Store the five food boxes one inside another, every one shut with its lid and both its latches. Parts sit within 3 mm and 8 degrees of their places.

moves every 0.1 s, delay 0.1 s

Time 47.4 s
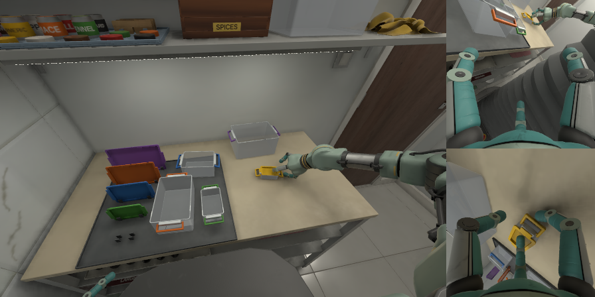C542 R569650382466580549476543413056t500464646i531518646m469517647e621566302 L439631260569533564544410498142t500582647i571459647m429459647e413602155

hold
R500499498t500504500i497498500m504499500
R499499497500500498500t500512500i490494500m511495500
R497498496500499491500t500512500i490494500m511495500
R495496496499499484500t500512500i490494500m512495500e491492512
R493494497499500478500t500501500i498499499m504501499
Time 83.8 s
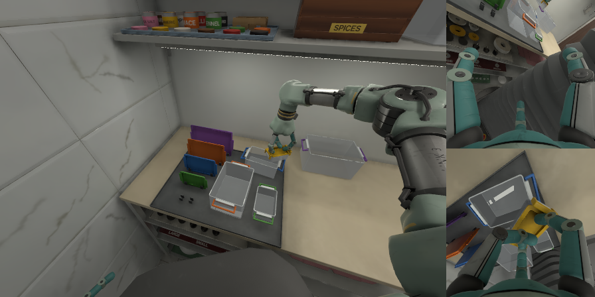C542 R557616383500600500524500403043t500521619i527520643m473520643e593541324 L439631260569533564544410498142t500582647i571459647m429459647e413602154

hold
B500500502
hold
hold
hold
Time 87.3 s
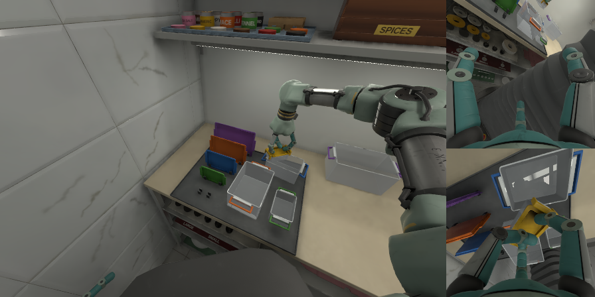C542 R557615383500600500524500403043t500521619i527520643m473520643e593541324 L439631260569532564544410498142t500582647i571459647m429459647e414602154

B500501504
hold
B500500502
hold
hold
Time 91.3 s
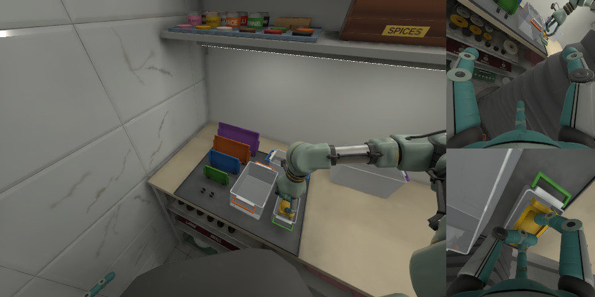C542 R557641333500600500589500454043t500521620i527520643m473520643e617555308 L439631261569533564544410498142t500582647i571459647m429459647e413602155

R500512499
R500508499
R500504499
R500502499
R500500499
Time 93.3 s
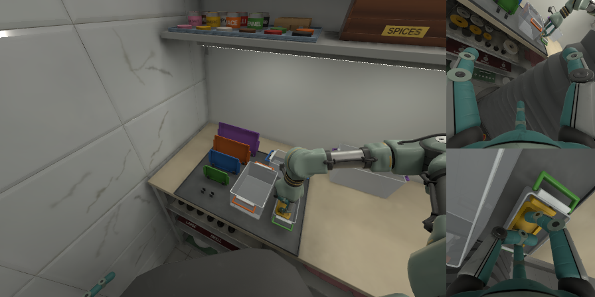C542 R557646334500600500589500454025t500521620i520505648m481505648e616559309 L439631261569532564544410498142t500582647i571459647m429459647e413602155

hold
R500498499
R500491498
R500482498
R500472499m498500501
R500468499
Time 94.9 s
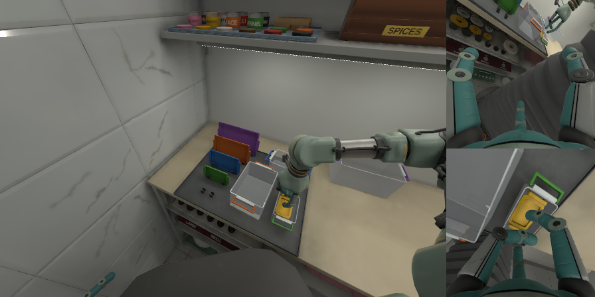C542 R557634333500600500588500453031t500521620i523505649m475506650e618552307 L439631261569532564544410498142t500582647i571459647m429459647e413602155

R499506499
hold
hold
hold
R500507499
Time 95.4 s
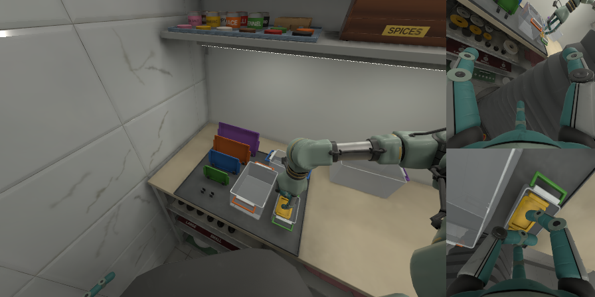C542 R556637333501600500588499452031t500521620i523505649m475506650e617554308 L439631261569532564544410498142t500582647i571459647m429459647e413602155

R500514499
R500521500
R500522500
R500520499e497509503
R500516499e498508502
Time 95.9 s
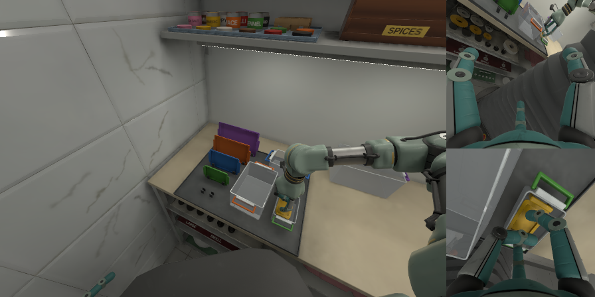C542 R556643334501600500588499452031t500521619i523505649m475506650e616557309 L439631261569533564544410498142t500582647i571459647m429459647e413602155

R500510499e498504502
Re499503501
hold
hold
hold
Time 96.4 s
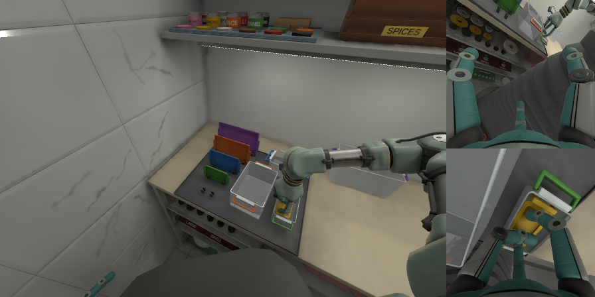C542 R556645334500600499588499452030t500521619i523505649m477507649e615558310 L439631261569532564544410498142t500582647i571459647m429459647e413603155

Ri500499500
Ri512507500m487507500
Ri511506499m488507500
Ri511506499m488507500
Ri514508501m483509502
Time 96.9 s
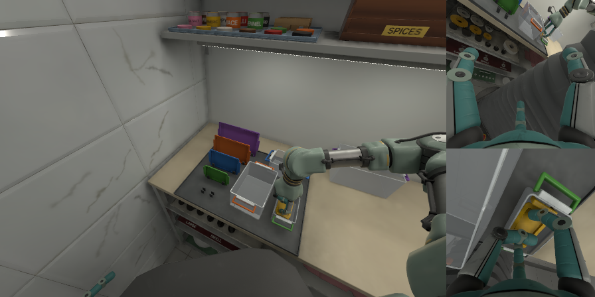C542 R556646334500600500588499452035t500521620i527508647m474509647e615558310 L439631261569532564544410498142t500582647i571459647m429459647e413603155

Ri520509503m479510503
Ri522508503
hold
hold
hold
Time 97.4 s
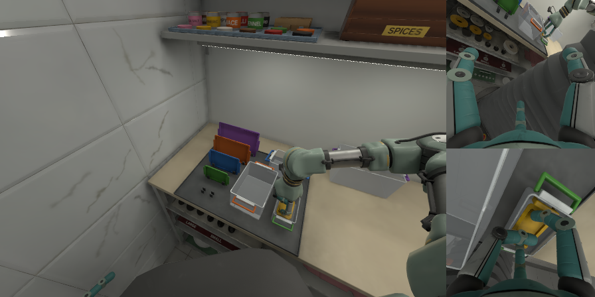C542 R556646334500600500588500452037t500521620i527512647m474513647e615558310 L439631261569532564544410498142t500582647i571459647m429459647e413602155

hold
R501500498
R501498498
R501495498
R501494499
R501494499
hold
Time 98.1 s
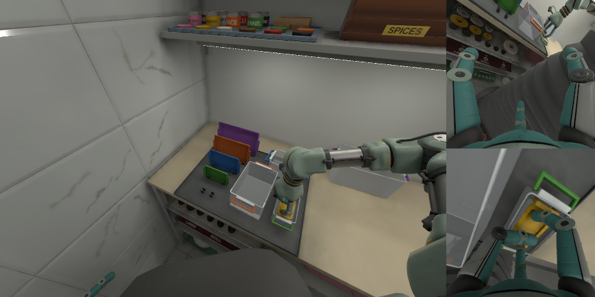C542 R556645333501600500588499452038t500521620i527514647m474515647e615558309 L439631261569533564544410498142t500582647i571459647m429459647e413602155

hold
hold
hold
R499498499500499501500
R499498498500498501500
R499500498
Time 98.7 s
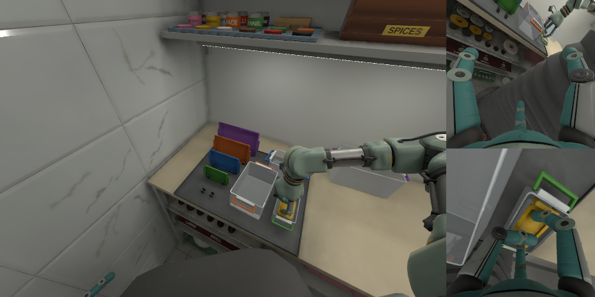C542 R556644333500600500588500452038t500521619i527514647m474515647e616558309 L439631260569532564544410498142t500582647i571459647m429459647e413602155

R499502498500498500500
R500503498
hold
R500500499
R500499499
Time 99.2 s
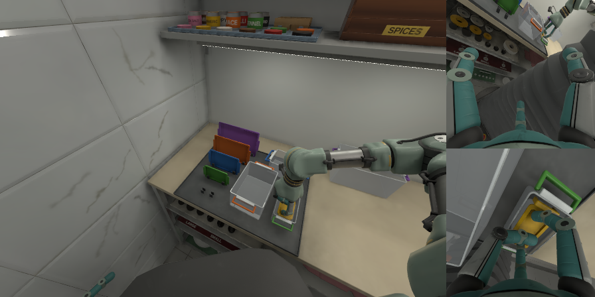C542 R556645333500600500589500454038t500521619i527514647m474515647e616558309 L439631261569532564544410498142t500582647i571459647m429459647e413602155

hold
hold
Ri490498499m507496499
Rm511494498
Rm514492496
Rm505498498
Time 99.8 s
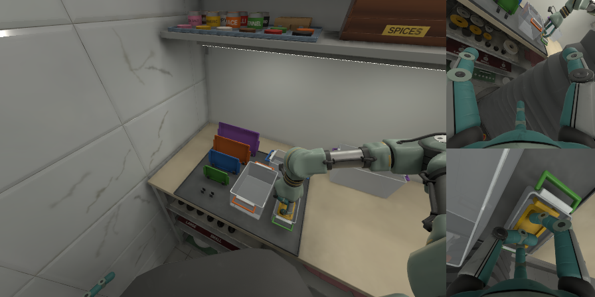C542 R556645333500600500589500454029t500521619i520512647m481511647e616558309 L439631261569532564544410498142t500582647i571459647m429459647e413602155

Rm497502500
Rm494504501
Rm495503501
hold
hold
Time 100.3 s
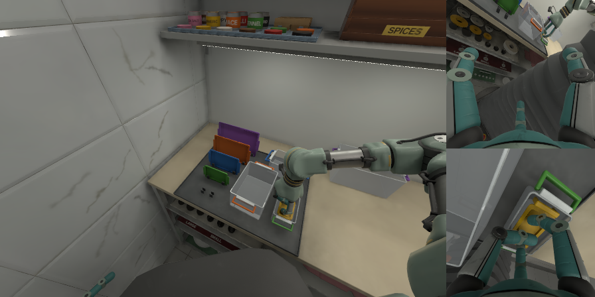C542 R556645333500600500589500454028t500521620i518512646m480512646e616558309 L439631261569532564544410498142t500582647i571459647m429459647e413602155

hold
R500492499
R500485499
R500475499
R500469499
R500469499
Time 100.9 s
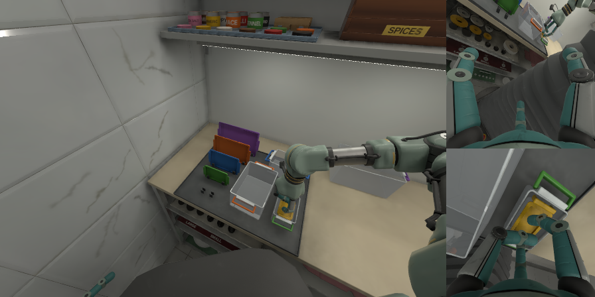C542 R556641333500600500589500454029t500521619i518512646m479512646e616557308 L439631260569532564544410498142t500582647i571459647m429459647e413602155

R500473499
R500482499
hold
hold
hold
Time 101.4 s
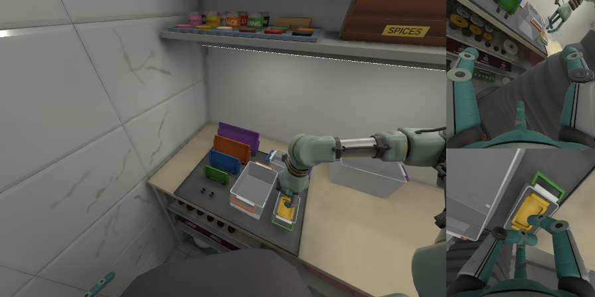C542 R556633333500600500589500454029t500521619i518512646m479512646e617552307 L439631261569532564544410498142t500582647i571459647m429459647e413602155

hold
R497496501500509500500t500484515i500498500m504498500
R493492503501520500500t500460525i504501500m500500501
R488487506501536500500t500462521
R484483508501548500500t500472511e485481513
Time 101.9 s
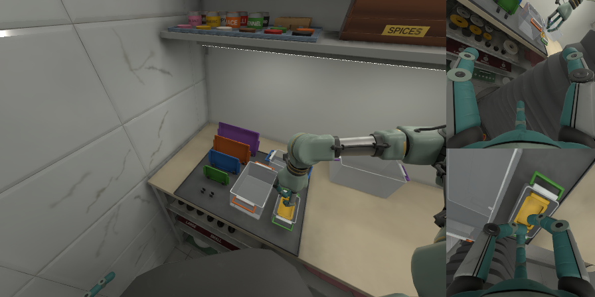C542 R555632334500600500583500444018t500495640i519511646m480512647e617551308 L439631261569532564544410498142t500582647i571459647m429459647e413602155

R481480510501556500500
R478480511501560500500t500495502
R476482513501561500500
R474485514501562500500
R472489516501562501500
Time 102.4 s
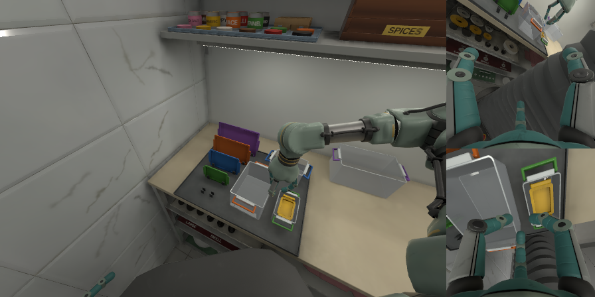C542 R547625338501600501522501402033t500476647i522513646m479512647e610543313 L439631261569532564544410498142t500582647i571459647m429459647e413602155

R469492518501563501500
R467496519501563501500
R465497520502562501500e455482522
R464498521502562501500
R463499521502562501500
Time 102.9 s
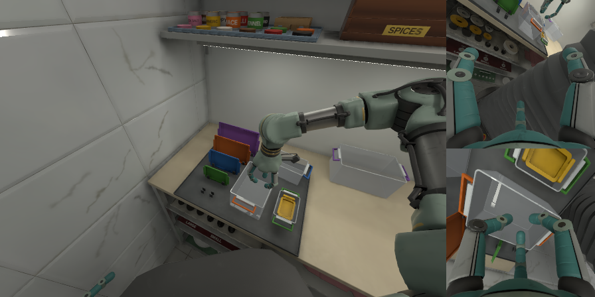C542 R535623346501600502441502419033t500476647i522513646m479512647e596537322 L439631260569532564544410498142t500582647i571459647m429459647e413602154

R464499521502562501500
R464499521502562502500e457495515
R464499521502562502500e458497513
R464499521502562502500e457496511
R464499521502562502500e458502511
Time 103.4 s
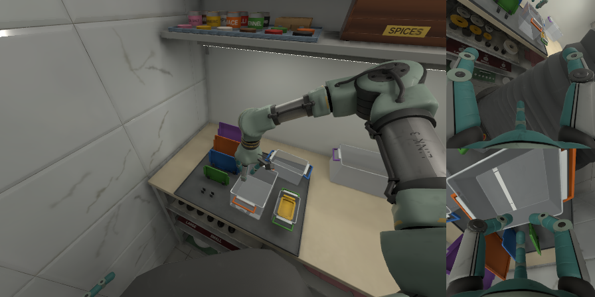C542 R522623354502600503402502482033t500476647i522513646m479512647e579532328 L439631260569532564544410498142t500582647i571459647m429459647e414602154

R464499521503562502500e458502509
R465500520503562502500e463508508
R467501519503562503500e462507507
R469502518503562503500e466511506
R472503517503562503500e466508504
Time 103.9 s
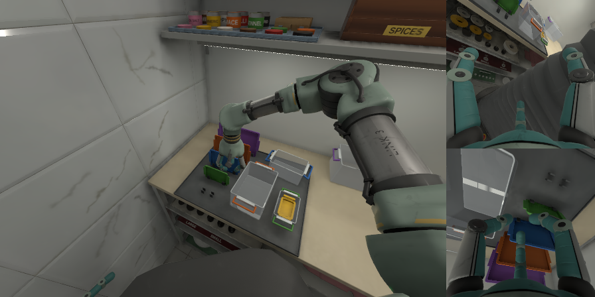C542 R506624363503600504427499569033t500476647i522513646m479512647e563533332 L439631260569532564544410498142t500582647i571459647m429459647e414602154

R475505515503562503500e470513504
R477506513503562503500e472513503
R479507512503562503500e477516502
R481508511503560503500e475513501
R485507509503551503500e481513501
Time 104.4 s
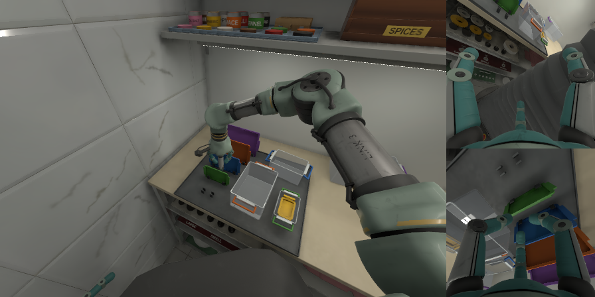C542 R496626369503600505503495600033t500476647i522513646m479512647e551537333 L439631260569532564544410498142t500582647i571459647m429459647e414602154

R489506507502539502500e485513501
R494502504502524502500
R498500501501513501500
R500499499
hold
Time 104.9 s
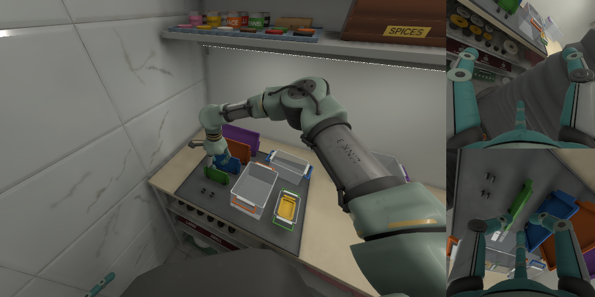C542 R493628372504600506545493589033t500476647i522513646m479512647e545541334 L439631260569532564544410498142t500582647i571459647m429459647e414602154

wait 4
R502499499
hold
hold
R502506499
R503514499
R503521499500499500500
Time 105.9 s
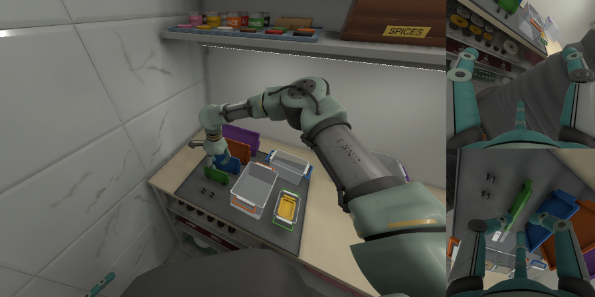C542 R493629372504600506546493588033t500476647i522513646m479512647e545541334 L439631260569532564544410498142t500582647i571459647m429459647e414602154

R502524499
R502523499
R501520499
R501513498
hold
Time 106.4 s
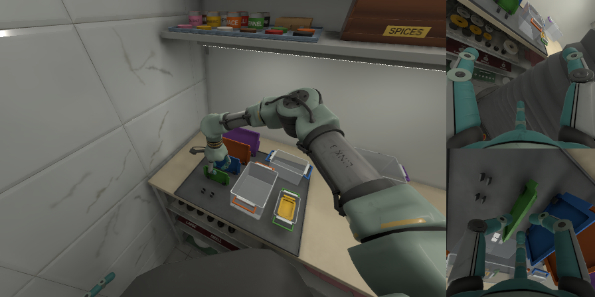C542 R493638372504600506545493589033t500476647i522513646m479512647e545548334 L439631260569532564544410498142t500582647i571459647m429459647e414602154

hold
R502500499
hold
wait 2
Rt500504500i497498500m504497500
Rt500505500i496498500m505497500
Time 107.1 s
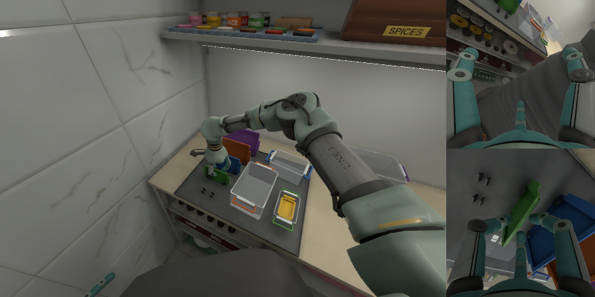C542 R493640372504600506545493589033t500476647i522513646m479512647e544549334 L439631260569532564544410498142t500582647i571459647m429459647e414602154

Rt500505500i496498500m505497499
Rt500505500i496498500m505497499
Rt500505500i496497500m505497500
Rt500505500i496497500
Rt500505500i496497500m504498500
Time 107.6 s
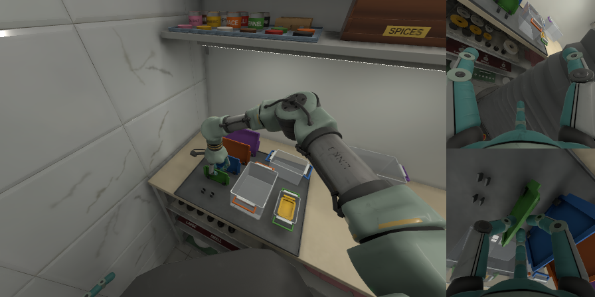C542 R493640372504600506545493589018t500484647i516510647m486508647e544549334 L439631260569532564544410498142t500582647i571459647m429459647e414602154

Rt500505500i496498500m505497500
Rt500501500i496498500m505497500
Ri496498500m505497500
Ri496497500m505497499
Ri495497500m501499499
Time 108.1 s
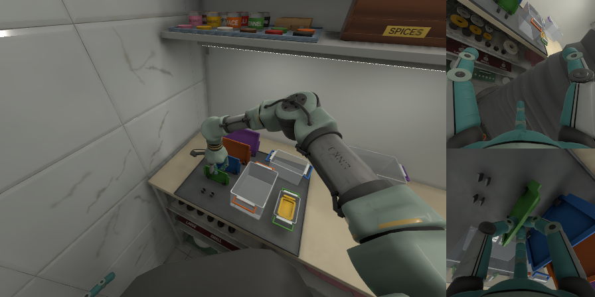C542 R493640372504600506545493589007t500487647i511506647m492505647e544549334 L439631260569532564544410498142t500582647i571459647m429459647e414602154

Ri495497500
Rt500502499i498499499m502498499
Rt500505498i495497497m507496497
Rt500509496i491495494m511493494
Rt500510495i489494492m512493492
hold
Rm512493493
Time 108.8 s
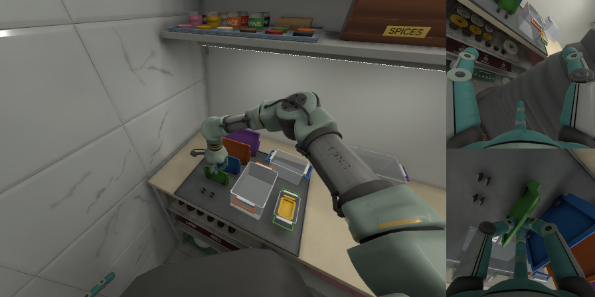C542 R493640372504600506545493589001t500489646i507504646m495504646e544549334 L439631260569532564544410498142t500582647i571459647m429459647e414602154

Rt500509496
Ri489494494
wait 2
R501492499
R501486499
R501477499
R501472499
R501469499
R501471499
